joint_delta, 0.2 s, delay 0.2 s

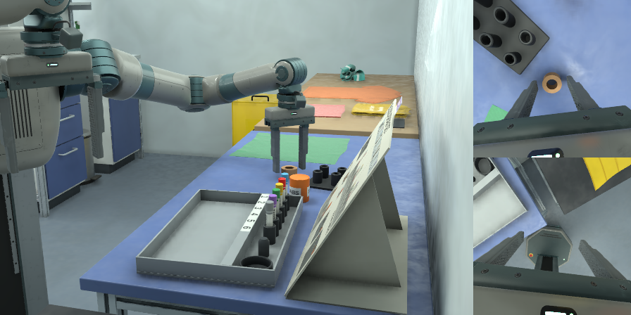R joints 104 13 -79 113 -72 98 -78, 441 25 230, 0 0 -100, 0 -100 0, 128. L joints -58 56 73 109 76 -106 -28, 208 727 30, 0 0 -100, -24 -97 0, 68. Torso joints 611. Base. Camera 1331 -247 472, -79 56 -27, 58 81 -1

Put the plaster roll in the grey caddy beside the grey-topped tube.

L501497492500495507499500 B500500500
